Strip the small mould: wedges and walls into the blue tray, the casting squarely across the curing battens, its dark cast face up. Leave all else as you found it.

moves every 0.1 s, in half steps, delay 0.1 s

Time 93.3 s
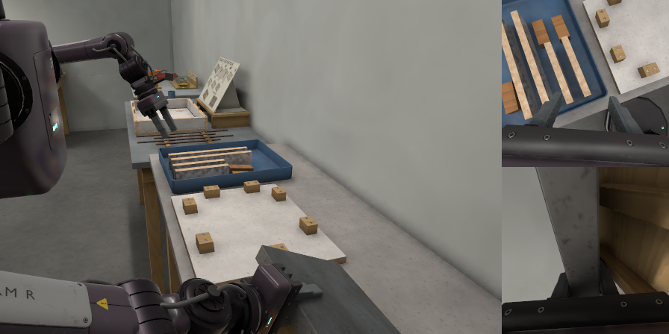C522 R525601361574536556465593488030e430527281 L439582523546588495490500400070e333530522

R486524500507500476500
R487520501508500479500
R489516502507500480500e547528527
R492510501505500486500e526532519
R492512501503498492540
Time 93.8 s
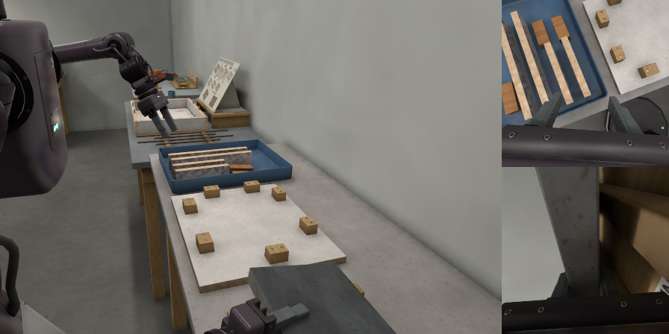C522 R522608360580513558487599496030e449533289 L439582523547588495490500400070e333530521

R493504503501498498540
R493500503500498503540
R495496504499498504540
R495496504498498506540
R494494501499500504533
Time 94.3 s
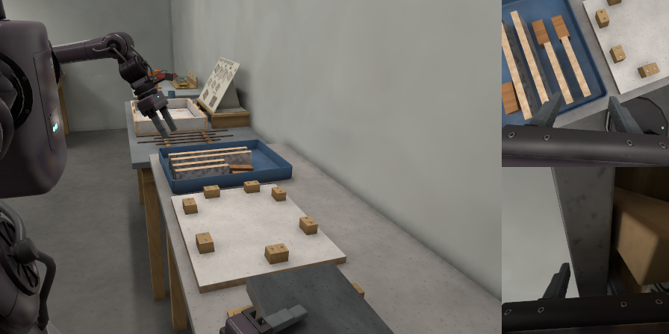C522 R522610360581508559492600497057e453538292 L439582523547588495490500400070e333530521

hold
hold
hold
R498502499
hold
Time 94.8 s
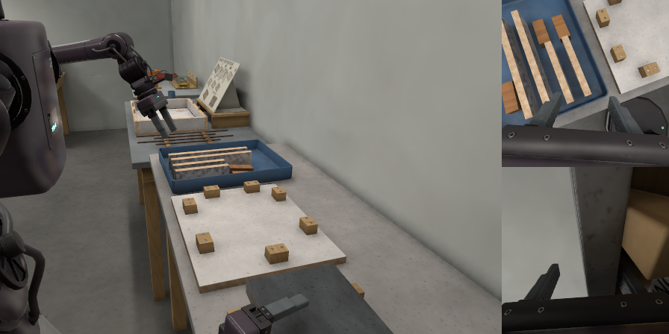C522 R522609360581510559490599497078e452536291 L439582523547588495490500400070e333530522

hold
hold
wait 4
R499496502
hold
hold
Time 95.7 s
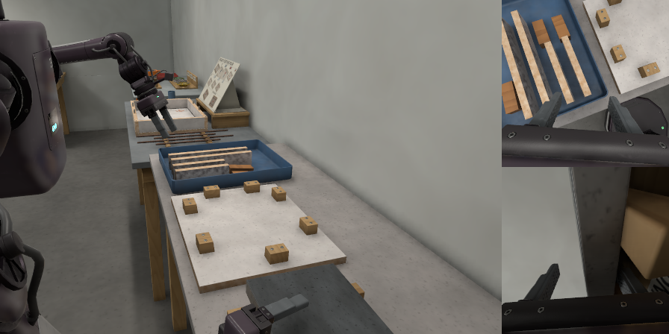C522 R521609360580510559490599497078e452536291 L439582523547588495490500400070e333530522

hold
R480498486
R463498473
R449498461e462492478
R443496457
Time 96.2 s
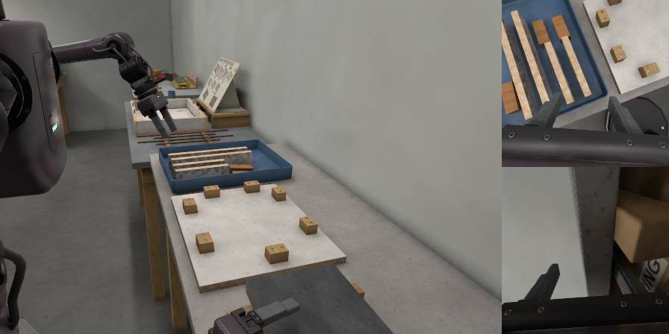C522 R516609357580510559490599497078e450535289 L439582523547588495490500400070e333530522

R443490457498500503500
R451478462497500508500
R470460476494500518500e424424468 Le502500504
R487442491490498527500e402396472
R494432498488498533500
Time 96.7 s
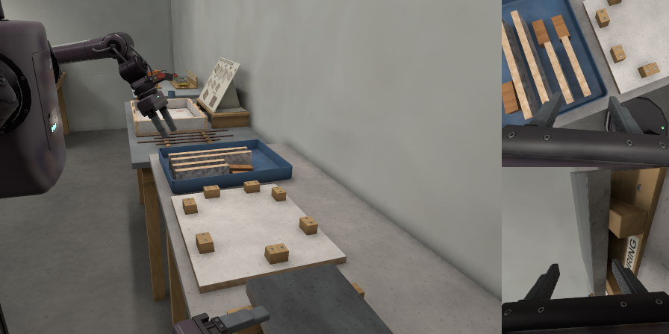C522 R505603348579520558480598494078e435525282 L439582523547588495490500400070e333530522

R494430501488498533500
R493432500488498533500
R492436497487500532500
R493448495490500527500
R495464497493500520500
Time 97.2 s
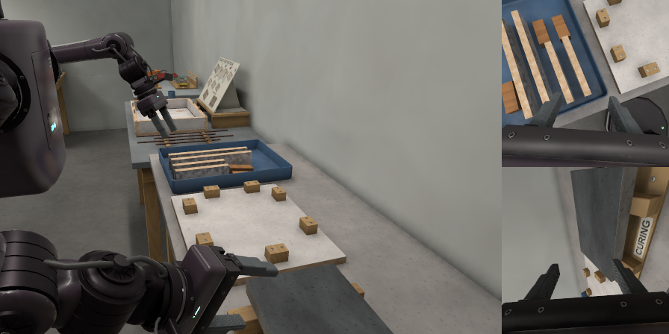C522 R503585348568549554451586484078e409499283 L439582523547588495490500400070e333529522

R497482498496498509500
R498494499498498503500
hold
hold
hold
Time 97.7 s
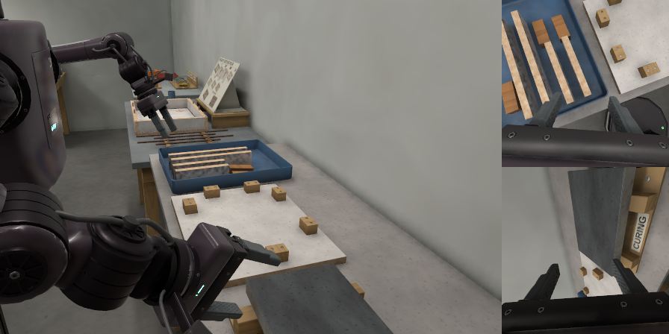C522 R503581347564555553445582481078e405495285 L439582523547588495490500400070e333529522

hold
hold
hold
hold
hold
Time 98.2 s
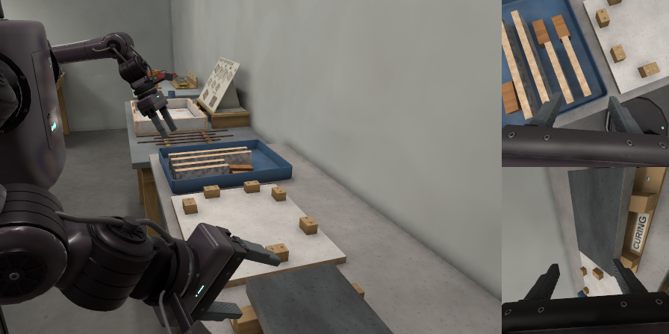C522 R503581347564555553446582481078e405495285 L439582523547588495490500400070e333529522

hold
hold
hold
hold
hold
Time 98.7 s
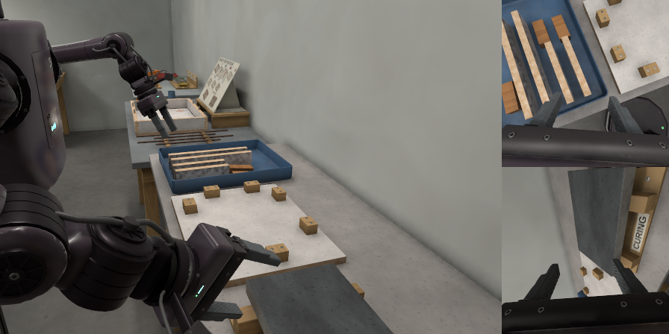C522 R503581347564555553446582481078e405495285 L439582523547588495490500400070e333529522

done
